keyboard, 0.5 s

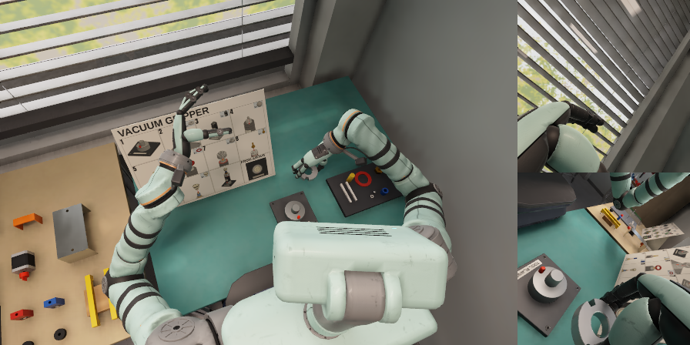R 184 829 418, -1 100 0, -96 -1 -29, 53, tips 13 9 105, 17 77 108, 3 73 106. L -66 515 394, 86 -12 50, 51 31 -80, 81, tips 13 10 103, 18 -89 104, 3 -89 105. Base. Camera 953, 4 90 44, 100 -4 0

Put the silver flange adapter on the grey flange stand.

R> a25 f20 s63 q20 x16 index 0 -1 0
